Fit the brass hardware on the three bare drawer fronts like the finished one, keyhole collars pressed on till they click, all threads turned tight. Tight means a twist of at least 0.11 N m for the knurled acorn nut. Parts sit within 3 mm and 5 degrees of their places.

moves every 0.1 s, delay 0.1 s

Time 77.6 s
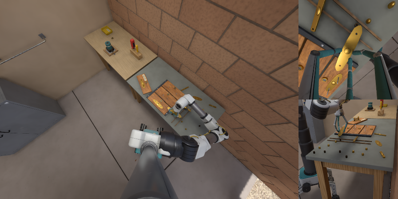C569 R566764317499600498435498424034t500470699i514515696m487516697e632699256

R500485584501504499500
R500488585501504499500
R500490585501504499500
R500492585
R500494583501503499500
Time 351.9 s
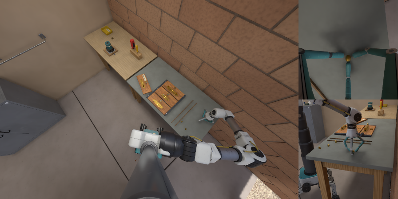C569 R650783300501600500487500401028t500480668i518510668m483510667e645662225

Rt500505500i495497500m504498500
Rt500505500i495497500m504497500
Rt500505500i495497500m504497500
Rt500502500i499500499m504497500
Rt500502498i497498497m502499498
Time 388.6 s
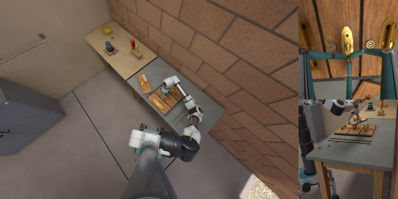C569 R543773367499600499402499482015t500487667i514504667m490510667e598706298

Rt500497500i502502500m497501500
Ri501502500m497500500
Ri500503500m498499500
hold
Rt500499501m499499500
Ri500501501m499499500
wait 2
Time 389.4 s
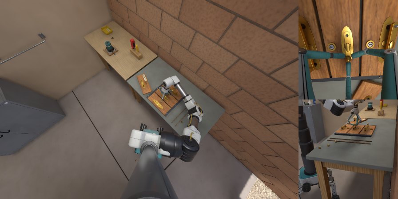C569 R543773367499600499402499482022t500483668i515509668m485509667e598706298

R499491499t500497500i503502500m497501500
R500483498500499500500
R504474490500495500500m498501500
R511472478500489500500
R522476459500481500500
R532483442500473500500
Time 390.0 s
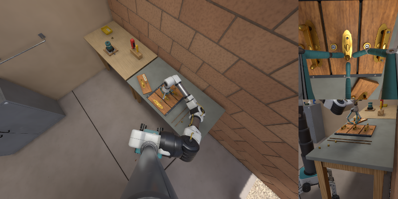C569 R546765362499600499403499474028t500480668i518510668m482510668e604703295

R539490430500468500500
R542495424500465500500
R543498422500465500500
R543500422500464500500
R543501422499464500500
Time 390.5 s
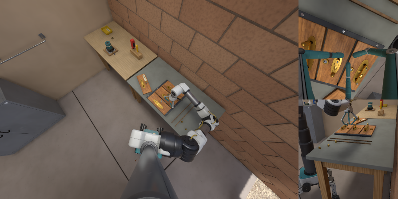C569 R562763336500600501424500435028t500480668i518510668m482510668e625698274

R543503422499464500500
R542504423499465499500
R542506423499465500500
R542507423500465500500
R543508423500464500500
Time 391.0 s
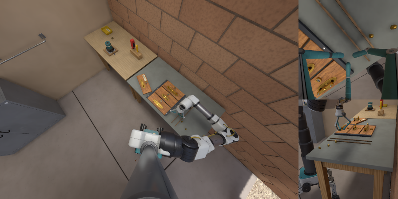C569 R578765307500600500461500408028t500480668i518510668m482510668e641682246

R542510423500464500500
R541512425499465499500
R537514431499468499500
R533515441500471500500
R525516454500477500500
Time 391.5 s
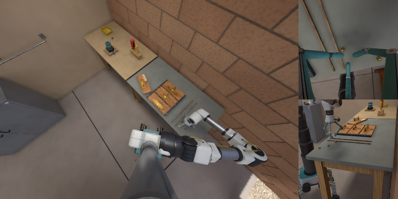C569 R594771281501600500504500400028t500480668i518510668m482510668e646656223

R518516466500482500500
R511514478500488500500
R506511487500492500500
hold
hold
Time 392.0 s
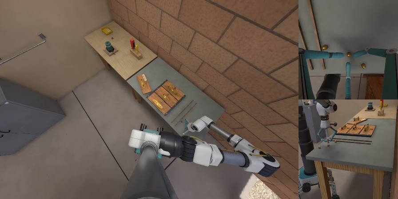C569 R599776272500600501522501402028t500480668i518510668m482510668e645649219

hold
hold
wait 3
R498504500499493499500
R498508500499486499500
R498513499499484500500
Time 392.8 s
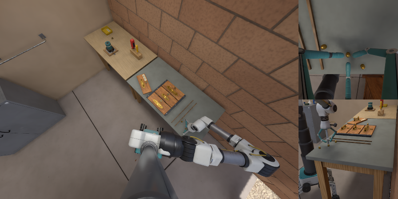C569 R599777272500600500525500403028t500480668i518510668m482510668e646649219

R498515499500486500500
R498514499500491500500
R498512499
R498508500
R498505500
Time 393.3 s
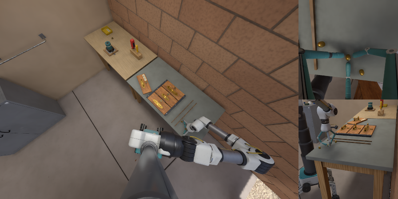C569 R599782271500600500539499408028t500480668i518510668m482510668e646654221

hold
R499501499
hold
hold
hold
hold
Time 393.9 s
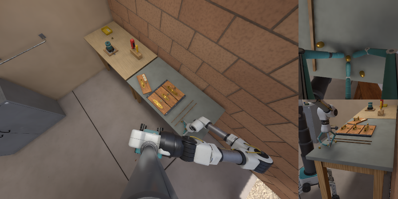C569 R599783272501600500539499408028t500480668i518510668m482510668e646655221

hold
Rt500505500i495497500m504498500
hold
Rt500505500i495497500m504498500
Rt500505500i495497500m504498500
Rt500505500i495497500m504498500
Rt500502500i499500500m501500500
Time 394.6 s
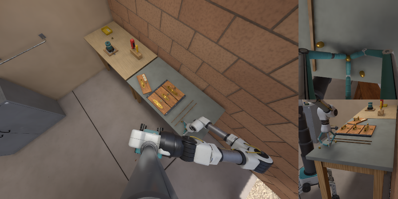C569 R599783272501600500539499408013t500488668i511506668m488507668e646655221

Rt500502498i497498498m503498498
Rt500504496i494496495m506496496
Rt500506496i492495495m508495495
hold
hold
hold
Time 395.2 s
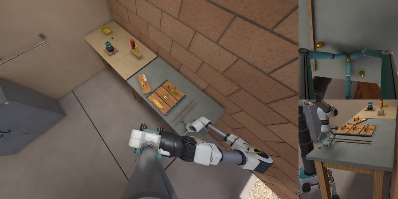C569 R599783272501600500539499408012t500488667i510506667m489507667e646655221

R494494503500494500500
R489489508500487500500
R480484518500476500500
R470482527500465500500
R459481538500452500500
R450480547500442500500
